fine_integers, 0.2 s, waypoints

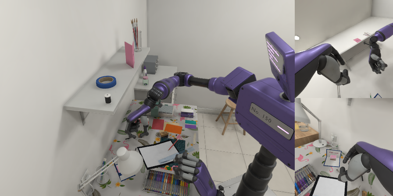R 781 -414 192, 8 37 -92, 98 -19 1, 9, tips 29 57 195, 31 108 198, 10 76 130, -17 70 116, -37 68 104. L 691 -52 291, 67 -74 -12, 4 20 -98, 12, tips 29 -55 196, 30 -110 198, 11 -76 130, -17 -71 116, -38 -69 104. Camera 1043 527 1149, -28 -79 -54, -94 34 -1
78130,-41407,19200,-22124,-18211,-4512,871,2930,5712,19515,3097,10787,19847,1030,7618,12983,-1731,7047,11591,-3744,6837,10427,69052,-5248,29099,-5644,19187,-15926,1192,2935,-5483,19562,3009,-10987,19782,1116,-7603,12974,-1736,-7081,11564,-3755,-6871,10411

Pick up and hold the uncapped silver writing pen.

78587,-42583,16355,-23748,-17832,-3019,888,2928,5717,19512,3085,10744,19839,1101,7666,13047,-1737,7052,11609,-3709,6785,10412,69038,-5258,29099,-5626,19185,-15945,1203,2930,-5472,19565,3056,-10972,19781,1075,-7589,12974,-1710,-7085,11578,-3666,-6874,10469
